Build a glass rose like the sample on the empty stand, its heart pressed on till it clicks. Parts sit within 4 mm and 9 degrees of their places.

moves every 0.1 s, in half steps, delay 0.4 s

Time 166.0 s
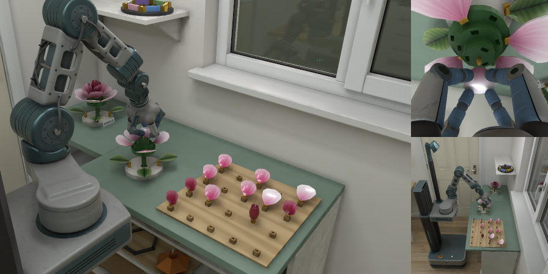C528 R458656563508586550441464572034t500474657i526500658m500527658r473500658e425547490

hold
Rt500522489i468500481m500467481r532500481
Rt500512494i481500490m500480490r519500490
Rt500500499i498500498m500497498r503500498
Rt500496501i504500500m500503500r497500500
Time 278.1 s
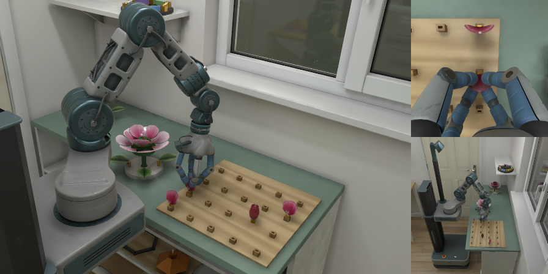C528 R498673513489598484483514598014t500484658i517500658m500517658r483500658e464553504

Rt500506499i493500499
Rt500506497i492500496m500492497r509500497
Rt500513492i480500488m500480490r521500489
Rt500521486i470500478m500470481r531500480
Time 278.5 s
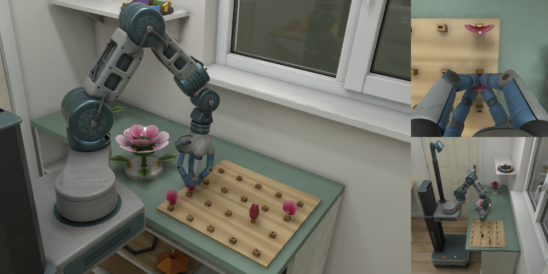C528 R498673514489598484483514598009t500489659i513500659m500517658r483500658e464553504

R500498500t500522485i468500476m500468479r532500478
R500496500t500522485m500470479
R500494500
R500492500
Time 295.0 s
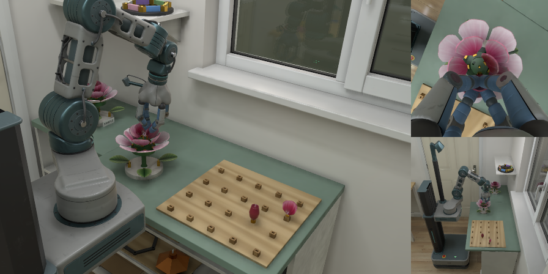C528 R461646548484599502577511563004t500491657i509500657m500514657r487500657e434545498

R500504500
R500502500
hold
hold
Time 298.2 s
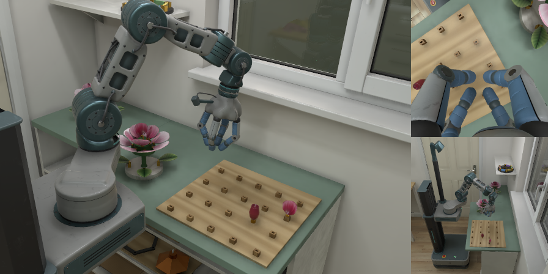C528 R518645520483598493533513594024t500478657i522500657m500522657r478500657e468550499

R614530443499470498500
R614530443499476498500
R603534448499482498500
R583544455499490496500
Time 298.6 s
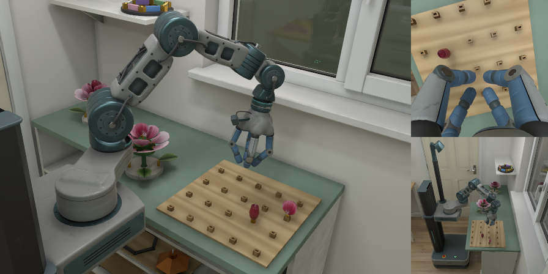C528 R545651505486598488501513599024t500478657i522500657m500522657r478500657e493559498

R555546470499494496500
R527538486e524530495
R508526497
hold
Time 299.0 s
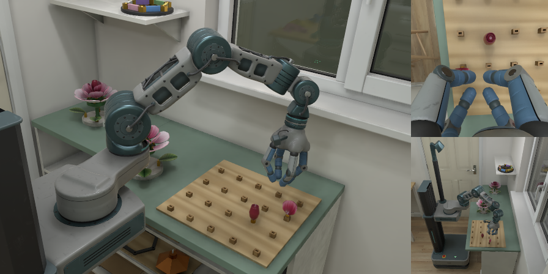C528 R567658493487598485485513598024t500478657i522500657m500522657r478500657e512568493

hold
hold
R499510498
R497522495
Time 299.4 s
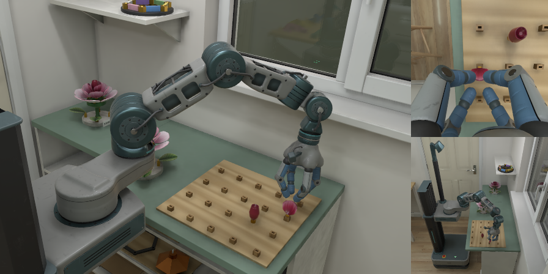C528 R573665490489598485483513598024t500478657i522500657m500522657r478500657e515573492

R495530493
R495530493
R497520495500500500500
R498512497
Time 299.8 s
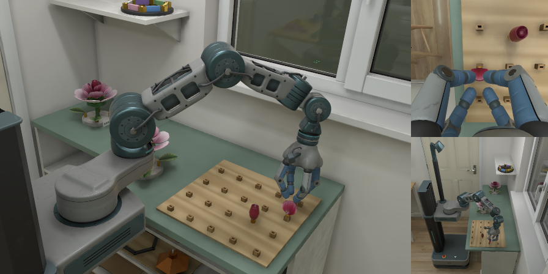C528 R572667490489598484483514598024t500478657i522500657m500522657r478500657e515573492

R499506498
hold
hold
Rt500504500i495500500m500496500r504500500
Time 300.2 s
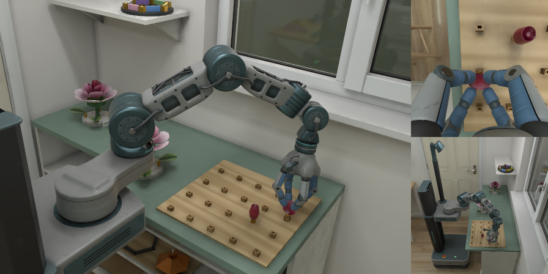C528 R571672489489598484483514598024t500478657i522500657m500522657r478500657e516575491

hold
Rt500504500m500496500r504500500
Rt500504500i495500500m500496500r504500500
Rt500504500i495500500m500496500r504500500
Rt500504500i495500500m500495500r504500500
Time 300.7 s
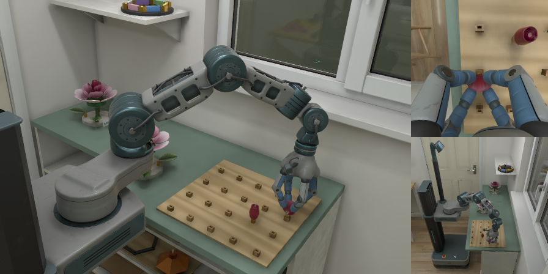C528 R571673489489598484483514598021t500480657i520500657m500520657r480500657e516575491

Rt500505500i495500500m500501500r499500500
Rt500505500i494500500r499500500
Rt500505500i494500499m500501499
Rt500506499i493500499
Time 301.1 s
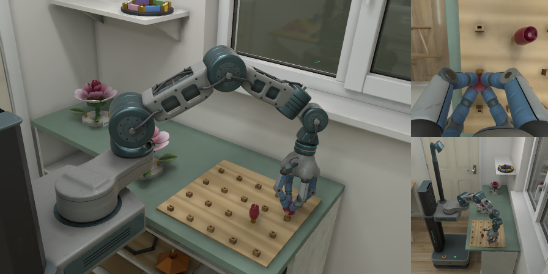C528 R571673489489598484483514598013t500484657i515500658m500517658r483500657e516575491

Rt500502499i496500498m500498499r503500499
Rt500509494i485500491m500486493r514500493
Rt500517489i474500482m500474485r526500485
Rt500522485i467500475m500469479r532500478
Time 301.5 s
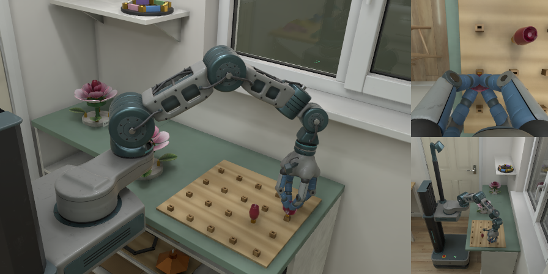C528 R571673489489598484483514598010t500489658i511500659m500518658r482500658e516575491

Rt500521486i468500476m500471480r530500479
R500498500m500472481r529500480
R500494500t500520487
R500492500
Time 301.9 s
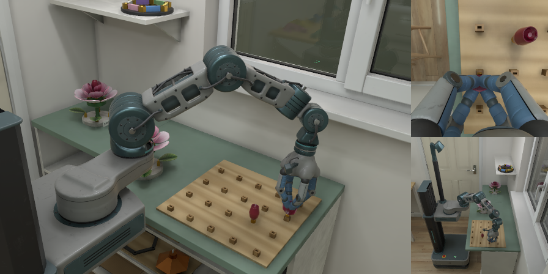C528 R571673488489598484483514598004t500491657i509500658m500514656r486500656e516575491

R500490500
R500486500
R500480500
R500480500
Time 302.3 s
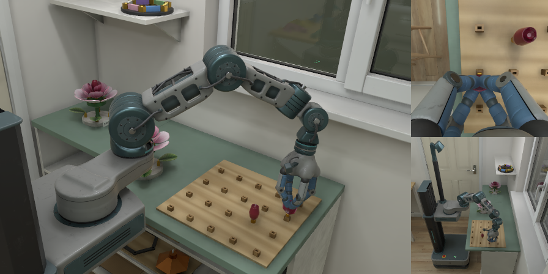C528 R571672488489598484483514598004t500491657i509500658m500514656r486500656e516574491

R500486500
R500494500
hold
hold
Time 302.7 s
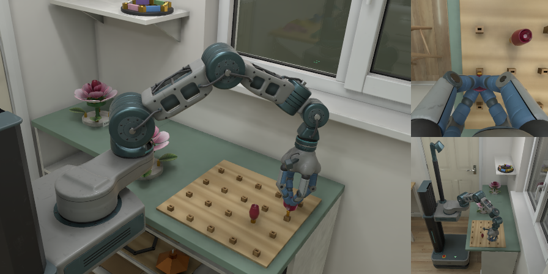C528 R571668488489598484483514598004t500491657i509500658m500514656r486500656e515572491

R500488500
R500472500
R495448503500502500500
R487430507500506500500
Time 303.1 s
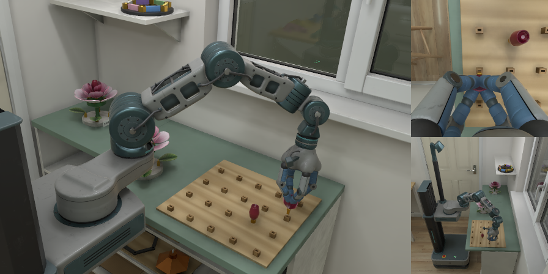C528 R571667488489598484483514598004t500491657i509500658m500514656r486500656e515572491

R464426516500516500500
R441436527500530503500e446468514
R424454538500546503500e436474517
R414468542498560501500e427478515
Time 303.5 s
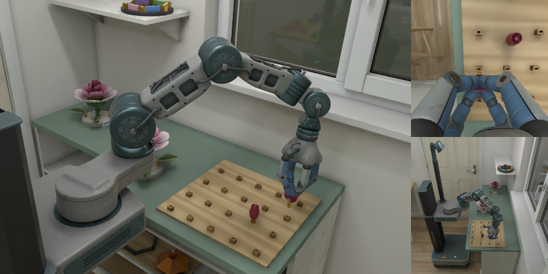C528 R570657489489598485485513598004t500491657i509500658m500514656r486500656e511567491

R410476540498568501500
R410476542501572502500
R410476542501574502500
R409476541501574502500
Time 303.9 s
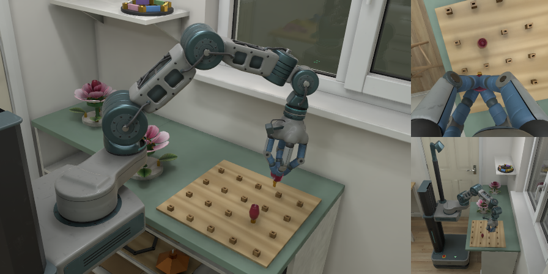C528 R555647496485598489516514598004t500491657i509500658m500514656r486500656e498561494

R410476542501574502500
R410476542501574502500
R410476542501574502500
R409476541502574503500
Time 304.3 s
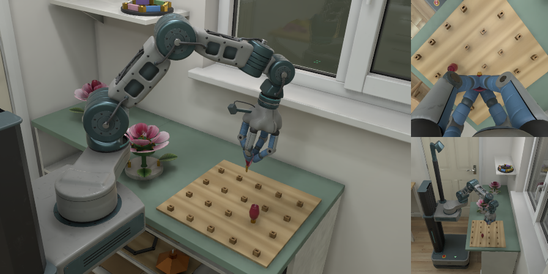C528 R536642506482598498564513576004t500491657i509500658m500514656r486500656e481555494

R409476541502574503500
R408476544501574502500
R407476545501574502500
R407478542501574502500
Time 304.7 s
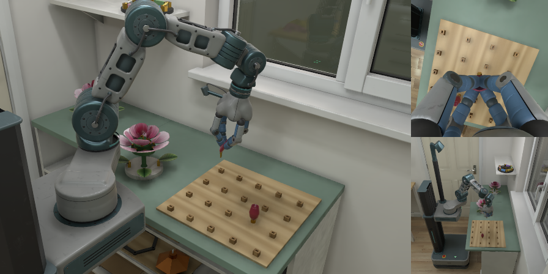C528 R517637515483598508594513531004t500491657i509500658m500514656r486500656e463548491

R409482541501574502500
R406484540501574502500
R405486539501574502500
R405488539500574500500
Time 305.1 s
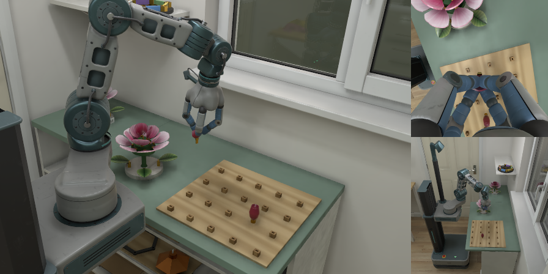C528 R497632525490598516597513478004t500491657i509500658m500514656r486500656e442542489

R405490539500572500500m500472482r528500481
R404492537500572500500
R405496536501566502500
R411502534502558499500
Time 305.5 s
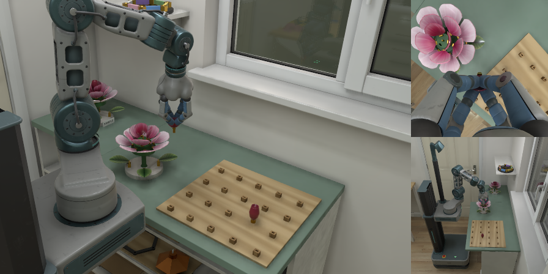C528 R480629532498598519575514436004t500491657i509500658m500514656r486500656e427541485

R429524528500544500500
R452546519500528500500
R477556509500514500500
R492554503
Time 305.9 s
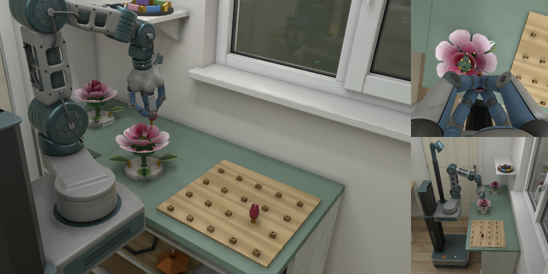C528 R458628541509598518530514406004t500491657i509500658m500514656r486500656e411541476

R497542500
R500528500
R502512499
hold
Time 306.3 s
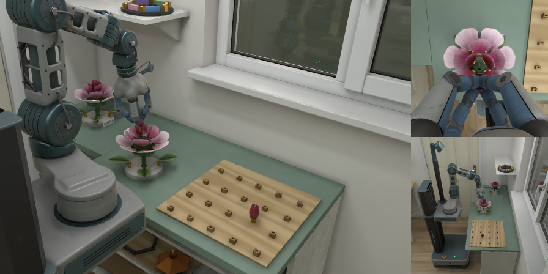C528 R451639544511598516517514402004t500491657i509500658m500514656r486500656e412541479

R500500500500502500500
R500500500
hold
hold
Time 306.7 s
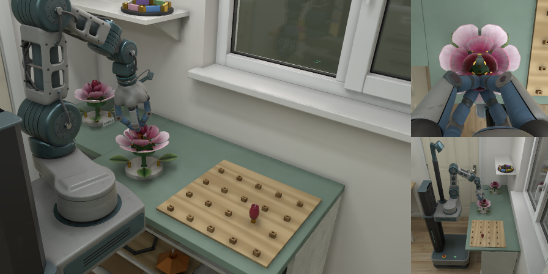C528 R451642544511598516518514403004t500491657i509500658m500514656r486500656e413541480

Rt500521486m499473482r527499482
hold
R500504500503502500500t500520487
R500510500504502499500
R500510500r527499482
R500508500502500499500r527499482
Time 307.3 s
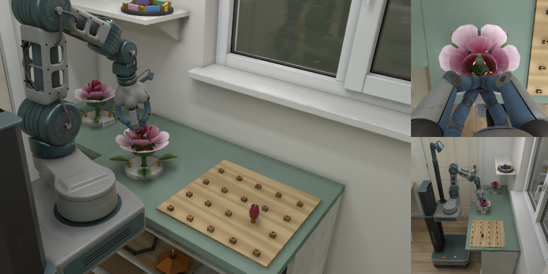C528 R451643544512598516517514402004t500491657i509500658m500514656r486500656e413541480

R500506500r527499482
R500506500r527499482
Rr527499482
Rr527499482
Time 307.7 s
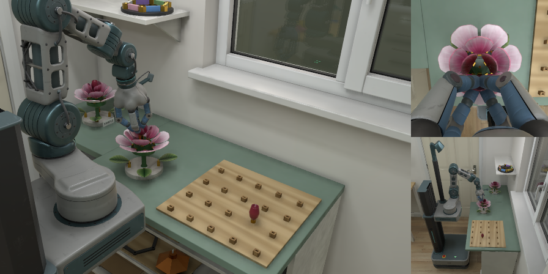C528 R451644544512598518516516403004t500491657i509500658m500514656r486500656e413541481

Rr527499482
Rr527499482
Rr527499482
R500504500r527499482
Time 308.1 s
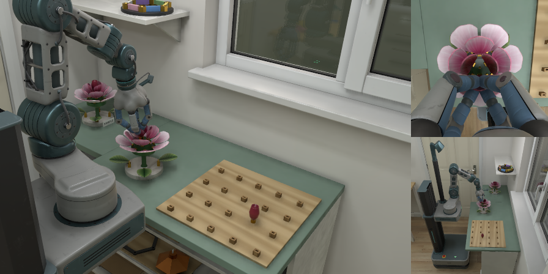C528 R451645544512598518516516403004t500491657i509500658m500514656r486500656e413541481

R500510500502500499500r527499482
R500512500r527499482
R500508500r527499482
R500506500r527499482
R500506500r527499482
Rr527499482
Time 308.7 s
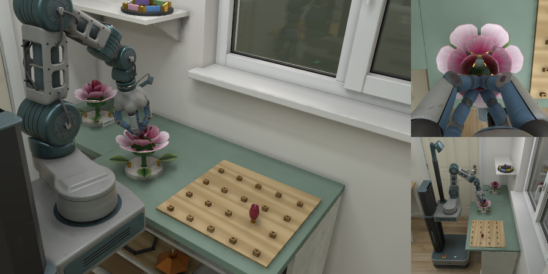C528 R451647544513597518516516403004t500491657i509500658m500514656r486500656e413541482

Rm499473483r527499482
Rm499473483r527499482
Rm499473482r527499482
Rt500515490i475500483m499479487r521499487
Rt500505497i491500495m500493496r507500496
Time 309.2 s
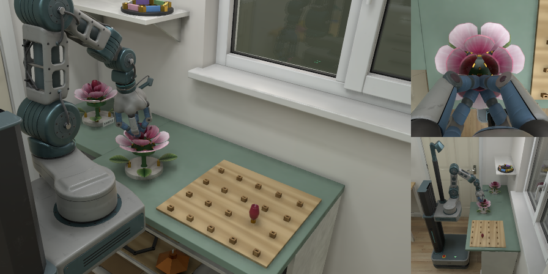C528 R451648544513597519516517403006t500490657i510500658m500514656r485500657e414541482

Rt500499500i501500500m500501500r499500500
Rt500497500i503500500m500503500r497500500
Rt500495500i505500500m500505500r495500500
Rt500491500i510500499m500510500r491500500
Rt500490501i511500500m500511501r490500501
Ri508500500m500505501r495500501
R502498499t500498500i503500500m500498500r502500500
R500490497m500496500
R497478495r503500500
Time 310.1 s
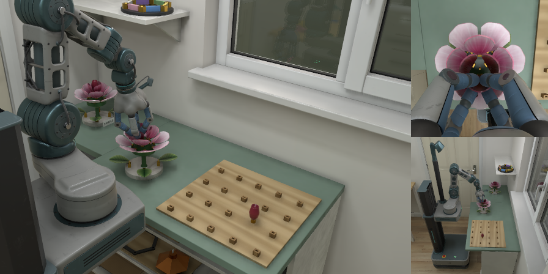C528 R451648544513597519516516403021t500482657i517500657m500522656r479500657e414541482

R493464490
R493454487
R508460484498492501500
R525474480497480500500t500496500i504500500m500504500r496500500
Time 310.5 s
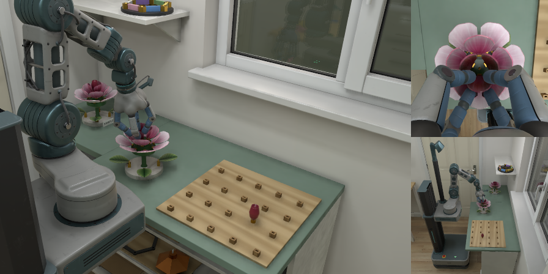C528 R451647544513597519516517403025t500478657i522500657m500523657r478500657e413541480

R549488469496464501500
R567496459497450502500
R578500454495436503500r498500500
R579502453494426502500
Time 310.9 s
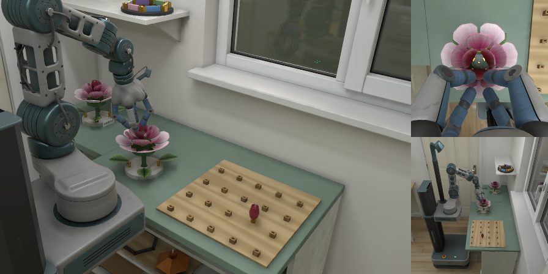C528 R452638541512597519520516403025t500478657i522500657m500522657r478500657e410541475

R578504454493422500500
R578506454494422499500
R578510454494422499500
R576514455494420499500
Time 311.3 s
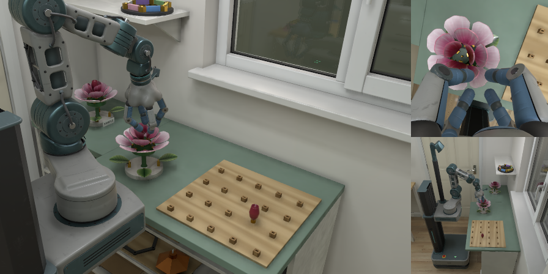C528 R465637532503598519556514418032t500475657i526500657m500526657r474500657e416541479

R575518456495420496500e575508525
R575520456495420496500e570512522
R572520453495422493500e566514517
R576522455495422493500e564512513
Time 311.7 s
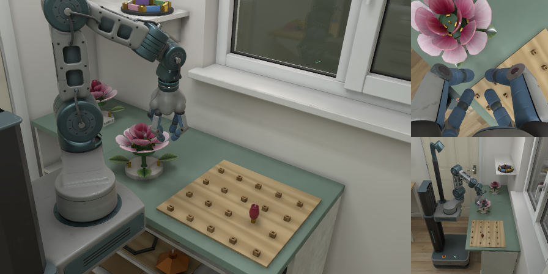C528 R482639522494599514592511462032t500475657i526500657m500526657r474500657e431541486

R575524456495422493500e561516513
R573524458497420492500
R572524456500420493500
R572524456500420493500
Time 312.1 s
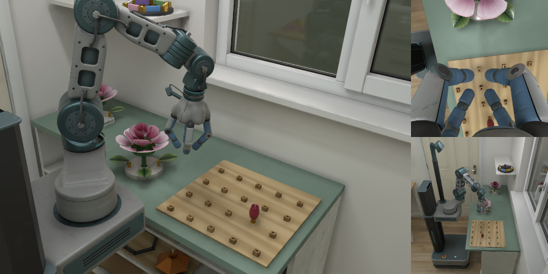C528 R497643512491599507598508519032t500475657i526500657m500526657r474500657e446543489

R572524456500422493500
R572522456500422493500
R575522456501422492500
R573524455503424493500
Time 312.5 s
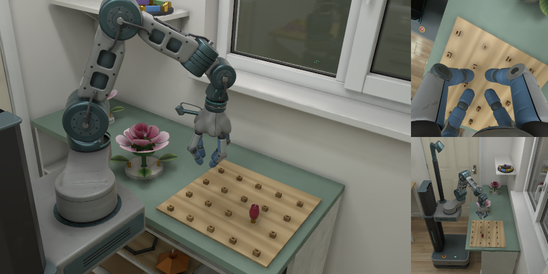C528 R513648502492600501571505570032t500475657i526500657m500526657r474500657e459547490

R572526456503432493500
R569530458502446496500e556528485
R558538464500464497500
R543546471500478497500
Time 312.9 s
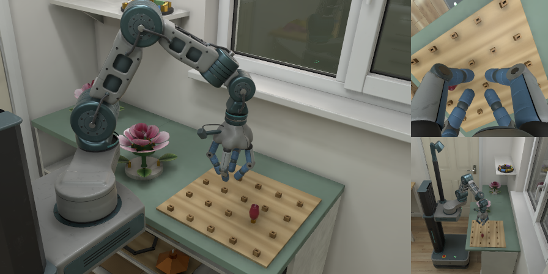C528 R529653492497600499522502598032t500475657i526500657m500526657r474500657e471550488

R527542483500490497500
R511530495
R500514500
hold
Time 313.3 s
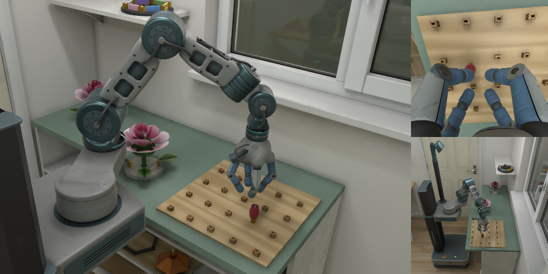C528 R541659485499600500488500599032t500475657i526500657m500526657r474500657e481555486

hold
hold
R498508501
R500518500
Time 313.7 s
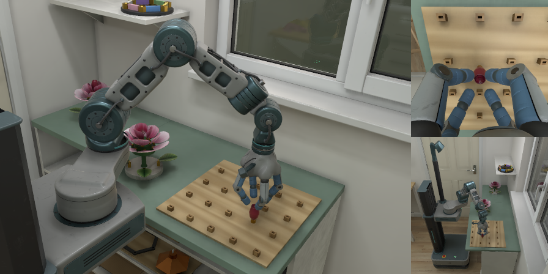C528 R544666483500600500484500599032t500475657i526500657m500526657r474500657e486558484

R500526500
R500526500
R500520500
R500512500
